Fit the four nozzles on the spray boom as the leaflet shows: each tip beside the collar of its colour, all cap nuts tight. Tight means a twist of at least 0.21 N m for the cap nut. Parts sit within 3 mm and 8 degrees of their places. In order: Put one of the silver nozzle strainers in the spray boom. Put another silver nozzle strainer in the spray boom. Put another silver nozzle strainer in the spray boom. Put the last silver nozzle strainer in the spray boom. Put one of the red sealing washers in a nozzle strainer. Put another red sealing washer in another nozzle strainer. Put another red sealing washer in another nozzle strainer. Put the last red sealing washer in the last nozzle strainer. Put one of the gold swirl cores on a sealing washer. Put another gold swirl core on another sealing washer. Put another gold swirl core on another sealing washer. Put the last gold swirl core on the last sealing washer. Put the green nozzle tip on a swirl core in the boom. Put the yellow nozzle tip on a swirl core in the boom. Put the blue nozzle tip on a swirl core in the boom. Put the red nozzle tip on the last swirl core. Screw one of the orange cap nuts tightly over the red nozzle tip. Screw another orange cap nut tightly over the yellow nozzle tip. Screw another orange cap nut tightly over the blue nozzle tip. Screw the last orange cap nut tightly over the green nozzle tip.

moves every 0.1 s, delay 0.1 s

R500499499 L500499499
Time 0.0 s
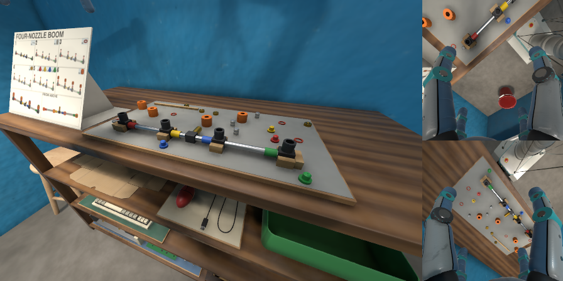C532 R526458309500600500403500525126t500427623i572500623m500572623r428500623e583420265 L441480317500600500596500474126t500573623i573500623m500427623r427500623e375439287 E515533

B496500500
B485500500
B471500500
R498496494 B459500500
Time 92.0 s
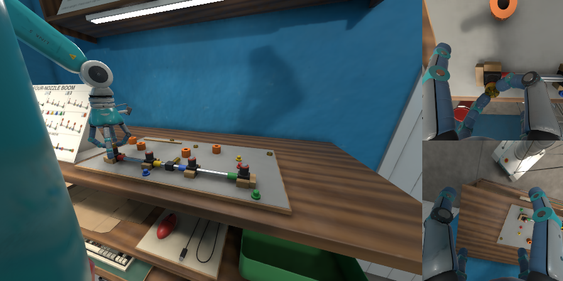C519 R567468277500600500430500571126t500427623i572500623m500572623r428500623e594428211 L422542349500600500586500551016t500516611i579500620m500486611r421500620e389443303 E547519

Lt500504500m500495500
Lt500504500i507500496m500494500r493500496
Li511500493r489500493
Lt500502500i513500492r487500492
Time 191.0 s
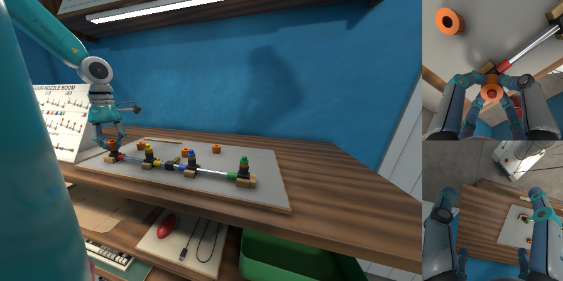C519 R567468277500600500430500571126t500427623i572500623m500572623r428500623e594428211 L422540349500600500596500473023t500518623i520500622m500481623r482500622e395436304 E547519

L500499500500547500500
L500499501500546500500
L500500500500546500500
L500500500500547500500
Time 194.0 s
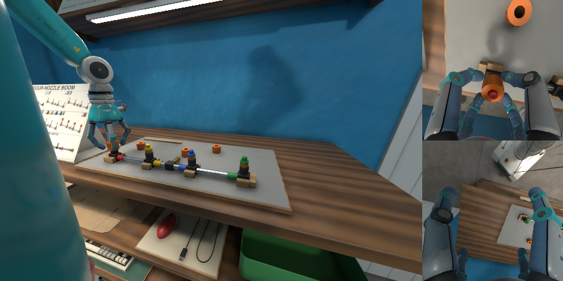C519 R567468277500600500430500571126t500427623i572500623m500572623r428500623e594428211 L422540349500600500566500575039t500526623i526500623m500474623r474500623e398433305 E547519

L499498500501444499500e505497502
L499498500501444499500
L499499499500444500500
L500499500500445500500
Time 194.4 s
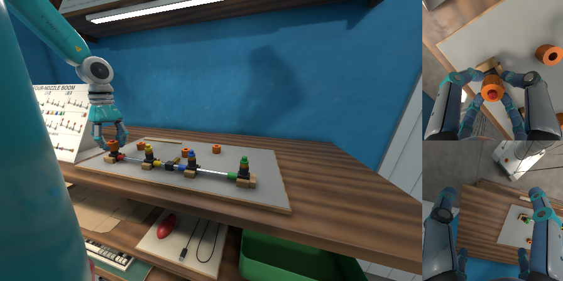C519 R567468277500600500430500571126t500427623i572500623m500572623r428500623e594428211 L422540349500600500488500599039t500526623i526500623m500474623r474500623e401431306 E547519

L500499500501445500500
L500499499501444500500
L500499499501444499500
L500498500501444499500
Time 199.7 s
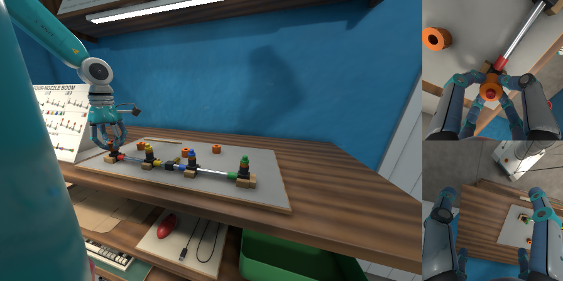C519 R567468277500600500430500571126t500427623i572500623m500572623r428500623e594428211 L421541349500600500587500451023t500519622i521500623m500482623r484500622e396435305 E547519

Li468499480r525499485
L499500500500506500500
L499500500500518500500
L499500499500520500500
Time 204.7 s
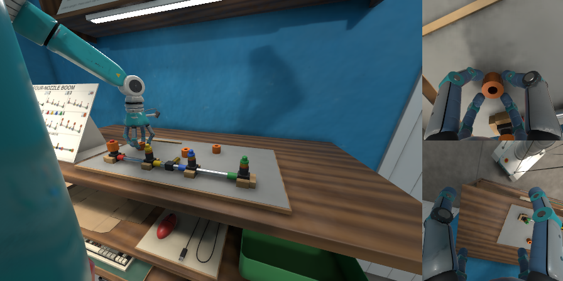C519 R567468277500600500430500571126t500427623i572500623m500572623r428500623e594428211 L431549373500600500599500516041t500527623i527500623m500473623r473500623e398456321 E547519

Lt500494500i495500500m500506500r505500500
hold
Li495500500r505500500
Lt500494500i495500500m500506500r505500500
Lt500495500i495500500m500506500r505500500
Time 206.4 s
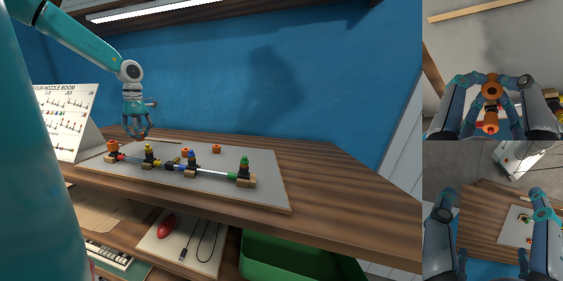C519 R567468277500600500430500571126t500427623i572500623m500572623r428500623e594428211 L434537369500600500594500534024t500518623i519500623m500481623r482500622e398449317 E547519

L521480468500487499500e498484487
L523485466499487500500
L523490466499487500500
L522493465500487500500
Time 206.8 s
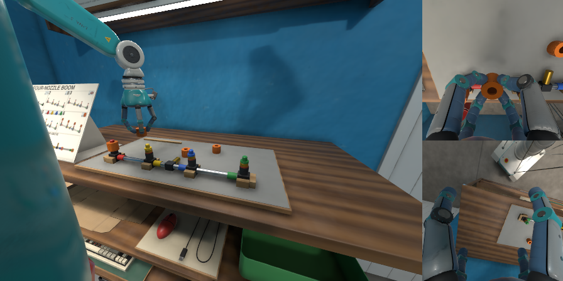C519 R567468277500600500430500571126t500427623i572500623m500572623r428500623e594428211 L444529356500600500586500551024t500518623i519500623m500481623r482500622e397441312 E547519

L523494465500487499500
L522496467500489499500
L519498472500491500500
L513499481499493500500
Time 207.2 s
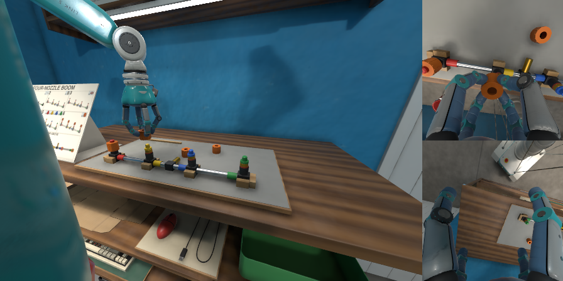C519 R567468277500600500430500571126t500427623i572500623m500572623r428500623e594428211 L453527342500600501576499565024t500518623i519500623m500481623r482500622e398438310 E547519

hold
L500499498
hold
L500498499
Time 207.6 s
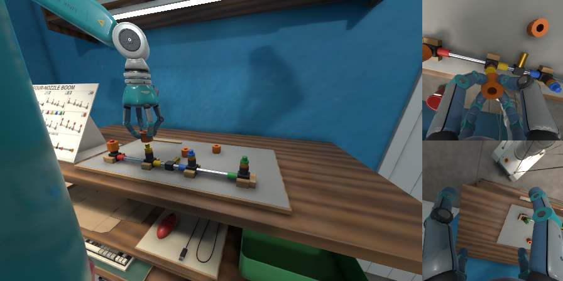C519 R567468277500600500430500571126t500427623i572500623m500572623r428500623e594428211 L456527338500600500573500569024t500518623i519500623m500481623r482500622e398439311 E547519

L499499500
L498501502
L497502504
L498503503
L499503501
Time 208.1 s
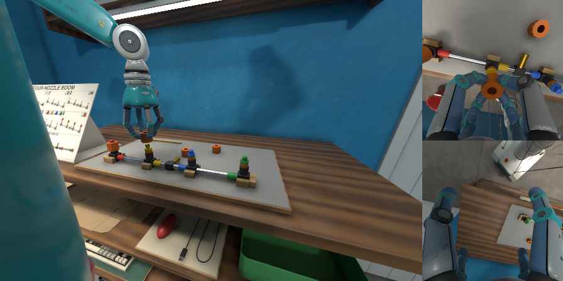C519 R567468277500600500430500571126t500427623i572500623m500572623r428500623e594428211 L455528339500600500573500569024t500518623i519500623m500481623r482500622e398439311 E547519

L499504500
L499504500
L500504500
L500504500
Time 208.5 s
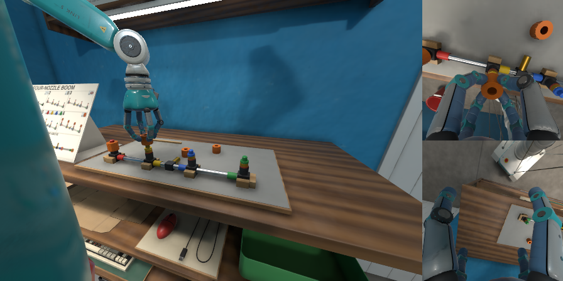C519 R567468277500600500430500571126t500427623i572500623m500572623r428500623e594428211 L455530340500600500573500569024t500518623i519500623m500481623r482500622e398440312 E547519

L500504499
L499504499
L499504499
L500504500
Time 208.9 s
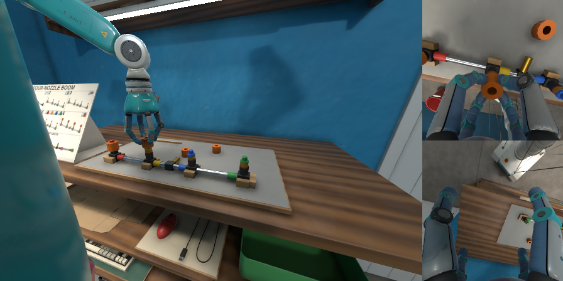C519 R567468277500600500430500571126t500427623i572500623m500572623r428500623e594428211 L455533339500600500573500569024t500518623i519500623m500481623r482500622e398442313 E547519

L500504500
L500504500
L499504499
L499504499
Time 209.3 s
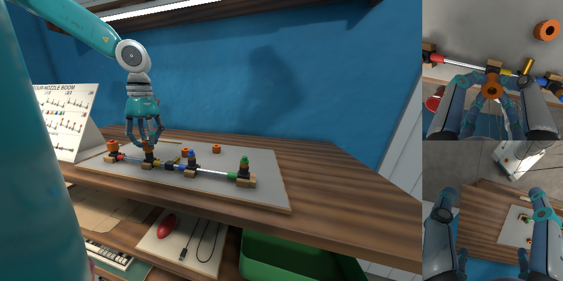C519 R567468277500600500430500571126t500427623i572500623m500572623r428500623e594428211 L455535340500600500573500569024t500518623i519500623m500481623r482500622e398443314 E547519

L499504499
L500503500
L500502500
L500502500
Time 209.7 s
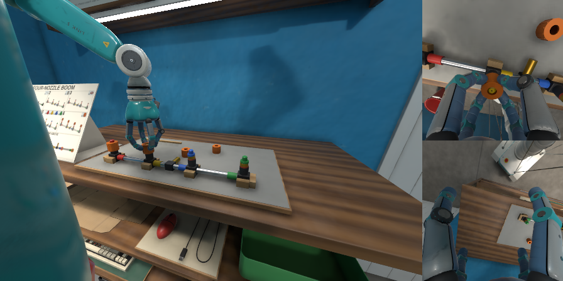C519 R567468277500600500430500571126t500427623i572500623m500572623r428500623e594428211 L455537340500600500573500569024t500518623i519500623m500481623r482500622e398445315 E547519

hold
L499500500
L500499500
hold
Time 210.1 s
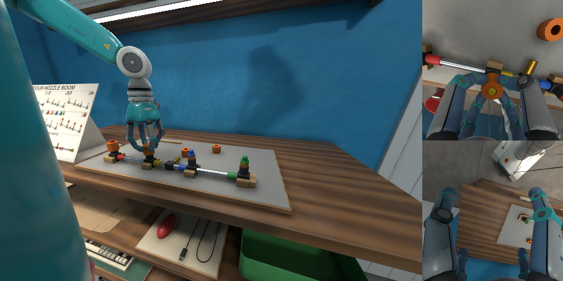C519 R567468277500600500430500571126t500427623i572500623m500572623r428500623e594428211 L455538340500600500573500569024t500518623i519500623m500481623r482500622e398445316 E547519

hold
hold
hold
hold
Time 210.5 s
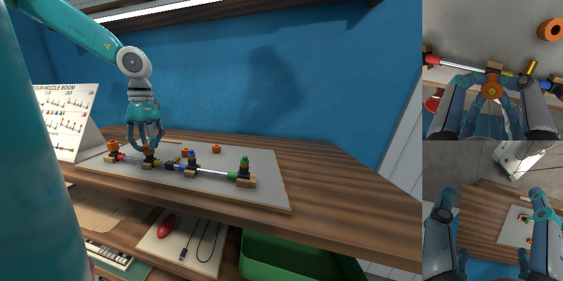C519 R567468277500600500430500571126t500427623i572500623m500572623r428500623e594428211 L455538340500600500573500569024t500518623i519500623m500481623r482500622e398445316 E547519

hold
hold
hold
L499499500501488500500
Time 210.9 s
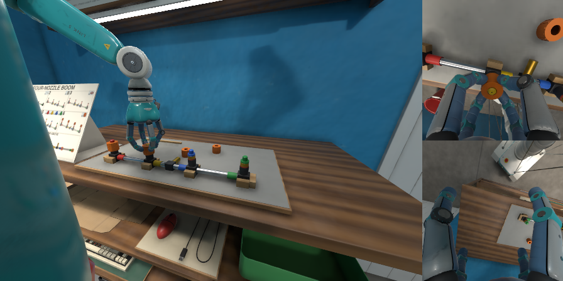C519 R567468277500600500430500571126t500427623i572500623m500572623r428500623e594428211 L455538340500600500573500569024t500518623i519500623m500481623r482500622e398445316 E547519

L499500501501470500500
L499501501500458499500
L498501501500453499500
L498501499500452500500
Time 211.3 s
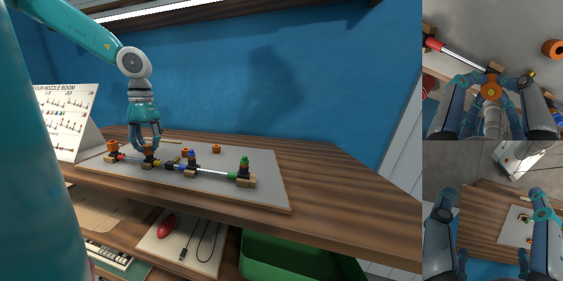C519 R567468277500600500430500571126t500427623i572500623m500572623r428500623e594428211 L455538340500600500543500590024t500516622i519500623m500479623r482500622e398445316 E547519

L498501499500452500500
L499501498500452500500t500481488
L499501497500452500500t500484490i471499481m500536477r527499483
L501501496500451499500t500487492i471499482r527499483
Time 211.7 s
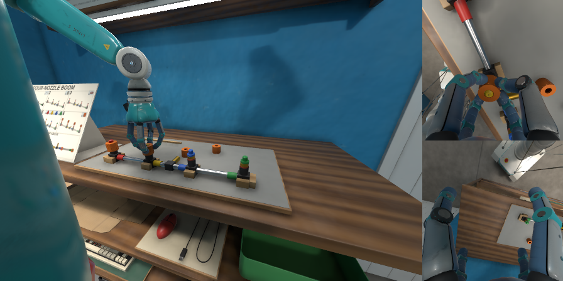C519 R567468277500600500430500571126t500427623i572500623m500572623r428500623e594428211 L455538340500600501477499597023t500512620i518500622m500475625r484500621e398445316 E547519

L502501496500451499500i471498481m500539475r526498483
L502501496499452499500i468498480r523498485
L503500496500451499500i468497479m501538476r522497486
L501500497500452499500i466497479m501537475r521497487
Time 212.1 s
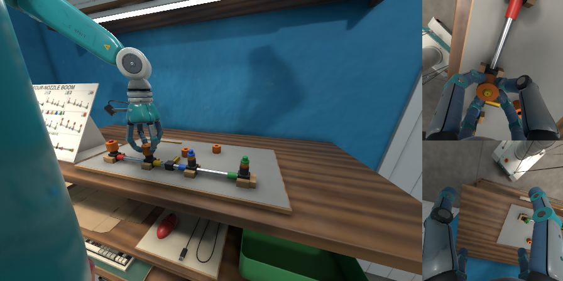C519 R567468277500600500430500571126t500427623i572500623m500572623r428500623e594428211 L455538340500600500420500560022t500514621i522500623m500478624r486500620e399445316 E547519

L501500498500460499500t500484491i466496478m501535477r520496487
L500501497499477500500i464496478m502534477r519496489
Li462496476m502532478r516496490
Lt501483490i462496476m503531479r516496490
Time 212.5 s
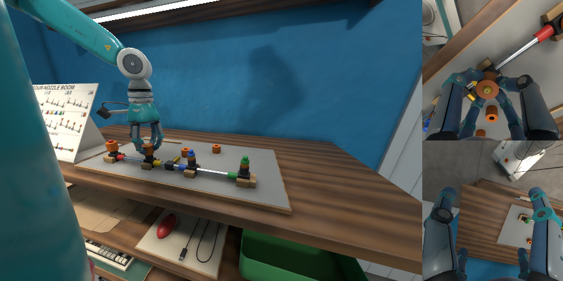C519 R567468277500600500430500571126t500427623i572500623m500572623r428500623e594428211 L455538341500600501401500513020t500515622i526500624m500481623r489500620e399445316 E547519

Lt501483490i463496477m503532479r517496490
Lt501483490i463496477m504532479r517496490
Lt501483490i463496476m504532479r517496490
L501500497500507500500t501483490i463496476m505532478r516496490
L501500498500526500500t501483491i462496476m505532479r516496491
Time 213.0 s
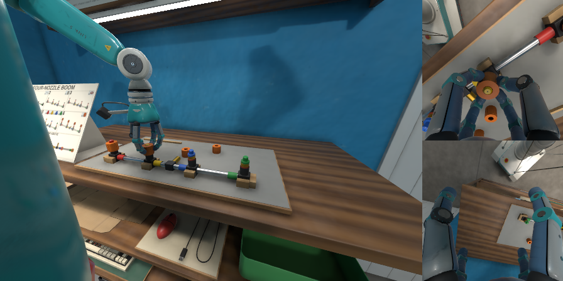C519 R567468277500600500430500571126t500427623i572500623m500572623r428500623e594428211 L455538341500600500401500512021t500515622i525500624m500481623r488500620e399445316 E547519

L501500498499540500500t501483490i462496476m505532478r515496491
L501500498499546500500t501483491i462496476m506531479r514496492
L500500498499547500500t501483491i462497476m506531479r514496493
L500500499500548501500t502483491i462497476m506531479r513496493
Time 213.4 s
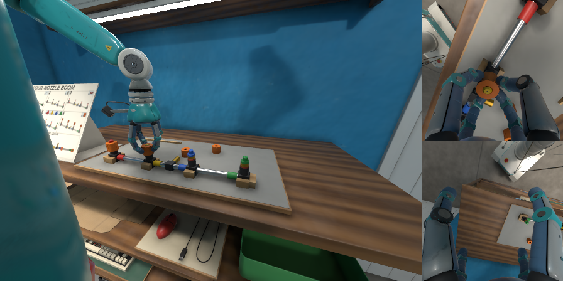C519 R567468277500600500430500571126t500427623i572500623m500572623r428500623e594428211 L456538341501600500418500558021t500516622i526500624m500481623r488500620e399445316 E547519

L500500499500547501500t502484490i462497475m507531478r513496493
L499500499500548500500t502484491i462497475m507531478r513496493
L499500498500548500500t502484491i462497475m507531479r512496494
L498500498500547501500t502484491i462497475m508532479r512496494
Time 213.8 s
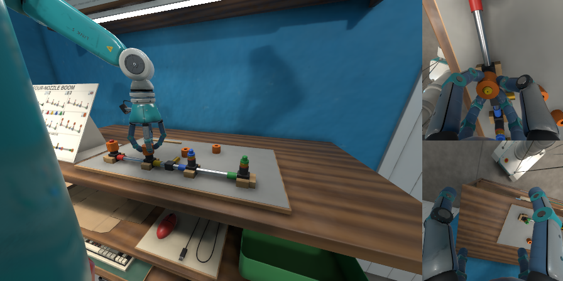C519 R567468277500600500430500571126t500427623i572500623m500572623r428500623e594428211 L456538340501600500474500597021t500516622i525500624m500481623r488500620e399446317 E547519

L498500498500548501500t502484491i462497475m508531479r512496494
L498500499499548501500t502484491i462497475m508532478r511496494
L498500499499548500500t502484491i462497474m508532478r511496494
L498500499500548500500t502484491i462497474m509532478r510496494
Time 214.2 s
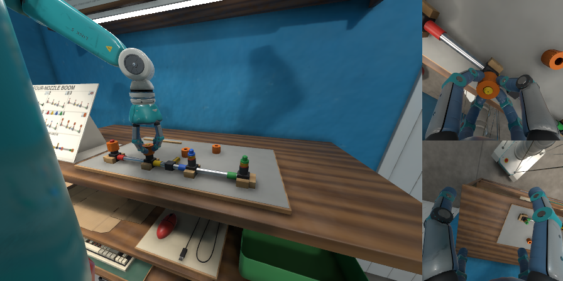C519 R567468277500600500430500571126t500427623i572500623m500572623r428500623e594428211 L457539339500600500541500591021t500516622i525500624m500481623r488500621e399447317 E547519

L499500500500548500500t502484491i462497474m509531478r510496495
L499500500500548500500t502484491i462497474m509531478r509496495
L499500500500548500500t502484491i461497474m509531478r508496496
L499500500500548500500t502484491i461496474m510531478r508495496
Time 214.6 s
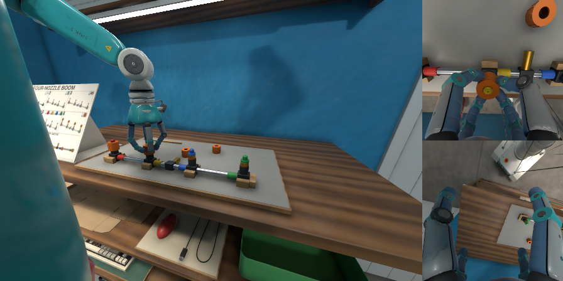C519 R567468277500600500430500571126t500427623i572500623m500572623r428500623e594428211 L456539339500600500590500544021t500516622i525500624m500481622r488500620e399446317 E547519

L500500500500548500500t502484491i461496473m510531478r508495496
L500500500500548500500t502484491i461496473m510531478r508495496
L501499500500549500500t502484491i461496473m510532478r508495496
L501499500500548500500t502484491i461496473m510532478r508495497
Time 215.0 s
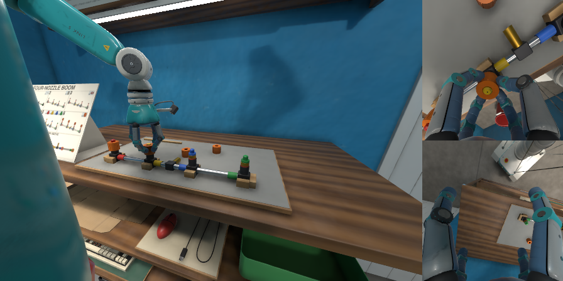C519 R567468277500600500430500571126t500427623i572500623m500572623r428500623e594428211 L456539338500600500597500477021t500516622i525500624m500481622r488500620e399445316 E547519

L501500499500538500500t502485491i461496473m510532478r508495497
L502499499500526499500t502485491i462496473m509532478r508495496
L502499499500519499500t502485491i462496473m509532478r509495496
L503499499500517500500t502485492i462496473m509532478r509495496
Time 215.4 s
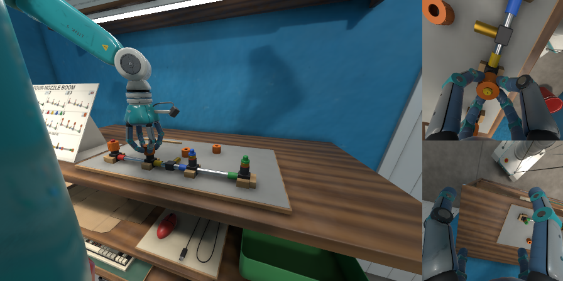C519 R567468277500600500430500571126t500427623i572500623m500572623r428500623e594428211 L455539338500600500571500430022t500515622i524500623m500480623r487500621e399444316 E547519

L503499499500517500500t502485492i462496473m509532478r509495496
L503499499500517499500t502485492i462496473m509532478r509494496
L503499499500517499500t502485492i462496474m509532478r509494496
L503499499500517499500t502485492i462496474m509532478r509494496
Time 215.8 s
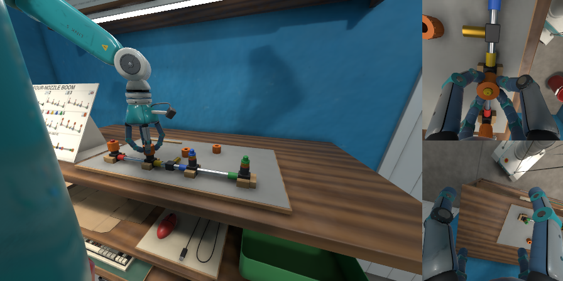C519 R567468277500600500430500571126t500427623i572500623m500572623r428500623e594428211 L454539338500600500553500415022t500516622i524500623m500480623r486500621e399444316 E547519

L503499499500517499500t502485492i462496474m509532478r509494496
L503499499500517499500t502485492i462496474m509532478r509494496
L503499499500517500500t502485492i462496474m509532478r509494496
L503499499500517500500t502485492i462496474m509532478r509494496
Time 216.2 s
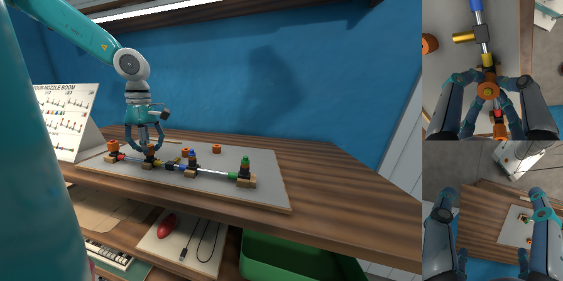C519 R567468277500600500430500571126t500427623i572500623m500572623r428500623e594428211 L454539338500600500532500405022t500516622i524500623m500480623r486500621e399444315 E547519

L503499499500517499500t502485492i462496474m509532478r509494496
L503500498500517499500t502485492i462496474m509532478r509494496
L503499498500525500500t502485492i462496474m509532478r509493496
L502499498499537500500t502485492i462496474m509532478r509493496
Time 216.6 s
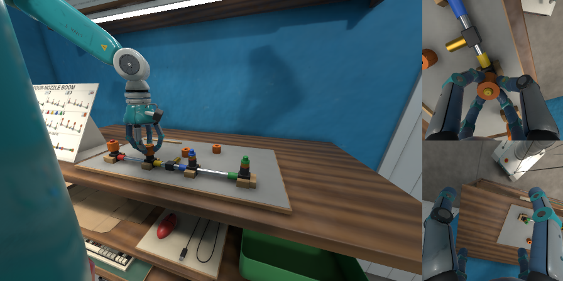C519 R567468277500600500430500571126t500427623i572500623m500572623r428500623e594428211 L454539339500600501509501400022t500516622i524500623m500480623r486500621e399444315 E547519

L502500499499541499500t502485492i462496474m509532478r509493496
L502499498499532499500t502485492i462496474m509532478r509493496
L502499498500522500500t502485492i462496474m509532479r509493496
L502500497500518500500t502485492i462496474m509532479r509493496
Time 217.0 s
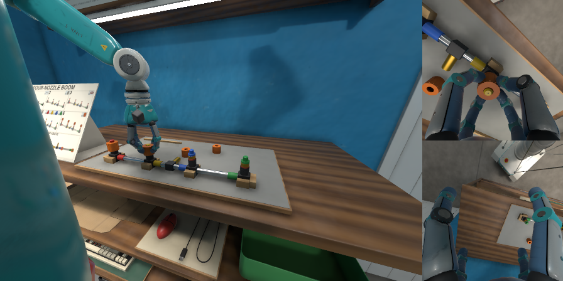C519 R567468277500600500430500571126t500427623i572500623m500572623r428500623e594428211 L454539339500600500460500408022t500516622i524500623m500480623r486500621e399444315 E547519

L502500497500518500500t502484492i462496474m509532479r509493496
L502500497499517500500t502484492i462496474m509532479r509493496
L502499497499517500500t502484492i462496474m509532479r509493496
L502500497499516499500t502484491i462496474m509532479r509493496
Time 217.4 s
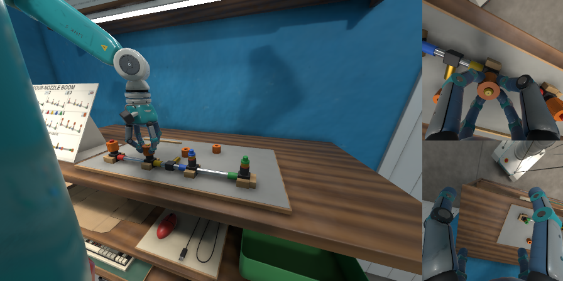C519 R567468277500600500430500571126t500427623i572500623m500572623r428500623e594428211 L454539339500600501439500421022t500516622i524500623m500481623r486500621e399444315 E547519

L501500498499515499500t502484491i462496474m509532479r509493496
L501500498499513500500t502484491i462496474m509532479r509493496
L501500498500508500500t502484491i462496474m509532479r509493496
Lt502484491i462496474m509532479r509493496
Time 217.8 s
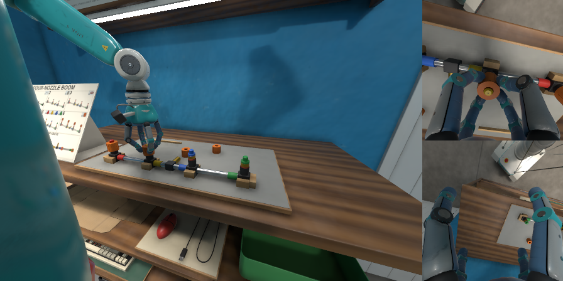C519 R567468277500600500430500571126t500427623i572500623m500572623r428500623e594428211 L454539340500600500424500435022t500516622i524500623m500481623r486500621e399444315 E547519

Lt502484491i462496474m509532479r509493496
Lt502484491i462496474m509532479r509493496
Lt501489494i471498484m507524486r506497497
Lt500497498i491499496m502508497r502499499
L502499497499500500500t500501500i501500500m500499500r499500500
L503500497499499500500t500502500i502500500m500498500r498500500
L504500497499493499500t500503500i503500500m500497500r496500500
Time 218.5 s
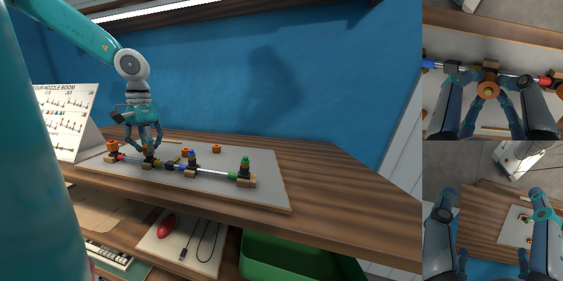C519 R567468277500600500430500571126t500427623i572500623m500572623r428500623e594428211 L454539340500600501423500436024t500517622i526500623m500480623r485500621e398444315 E547519

L503499498500474499500t500505500i504500500m500496500r495500500
L502499498500455499500t500507500i503500500m500495500r492500501
L501499498500446500500t500506500i499500500m500497500r491500501
L500499499500443500500t500504500
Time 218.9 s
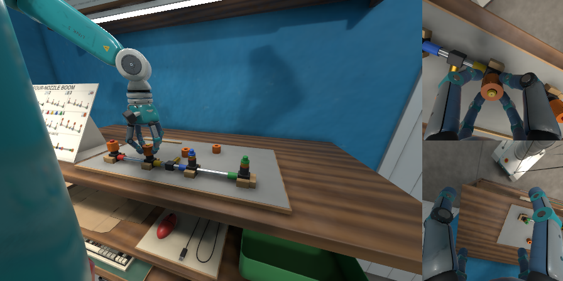C519 R567468277500600500430500571126t500427623i572500623m500572623r428500623e594428211 L455539339501600500451500413034t500523623i529500623m500476623r479500622e399445316 E547519

L499499500501443500500t500501500r497500501
L499499500501443499500
L499499500500443499500r501500500
L499499500500444499500
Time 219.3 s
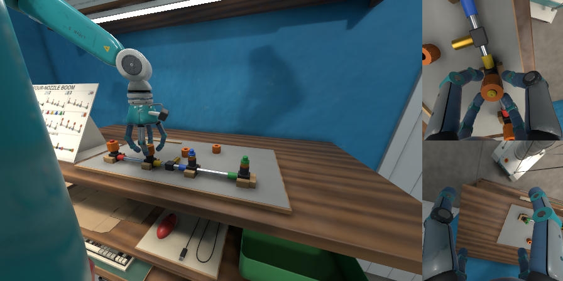C519 R567468277500600500430500571126t500427623i572500623m500572623r428500623e594428211 L455539339500600500532500405039t500527623i527500623m500474623r473500623e399445316 E547519

L500499500500444500500
L500498499500444500500
L500498499501444500500
L500499499501443500500
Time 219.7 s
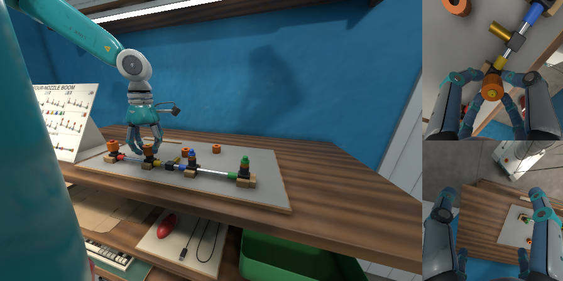C519 R567468277500600500430500571126t500427623i572500623m500572623r428500623e594428211 L455539339500600500592500460039t500527623i527500623m500474623r474500623e399445316 E547519

L499499499500443499500
L499499500500443499500
L500499500501444500500
L500499499501444500500
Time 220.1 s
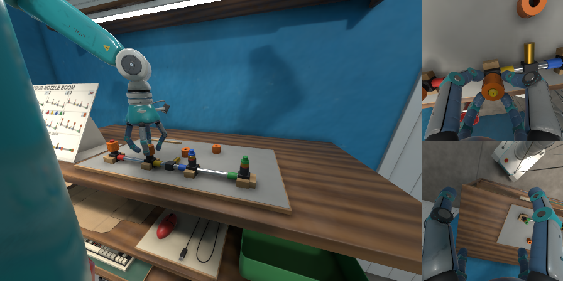C519 R567468277500600500430500571126t500427623i572500623m500572623r428500623e594428211 L455539339500600500591500542039t500527623i527500623m500474623r474500623e399444316 E547519

L500499499500444499500
L499498500500444499500
L499498500500444500500
L500499499500443500500
